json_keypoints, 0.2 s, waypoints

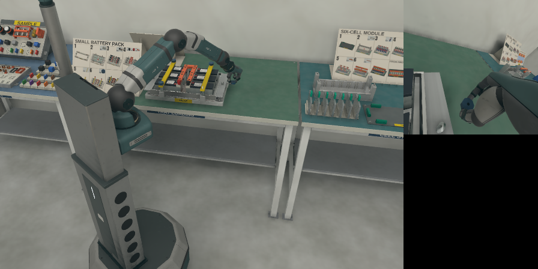R 793 21 928, 6 20 -98, 96 -27 0, 12, tips 15 29 124, 15 67 125, 6 44 63. Base. Camera -553 -1097 1947, 54 56 -63, 71 -71 -1
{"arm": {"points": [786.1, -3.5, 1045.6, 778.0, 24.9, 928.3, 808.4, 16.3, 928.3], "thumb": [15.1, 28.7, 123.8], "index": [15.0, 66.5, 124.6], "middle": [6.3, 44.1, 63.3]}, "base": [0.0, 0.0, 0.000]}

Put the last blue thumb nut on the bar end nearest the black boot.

{"arm": {"points": [749.7, 3.1, 1072.1, 746.8, 29.9, 954.7, 766.1, 24.6, 954.7], "thumb": [16.0, 39.6, 121.0], "index": [16.6, 55.6, 121.9], "middle": [6.3, 44.1, 63.0]}, "base": [0.1, 0.0, 0.000]}
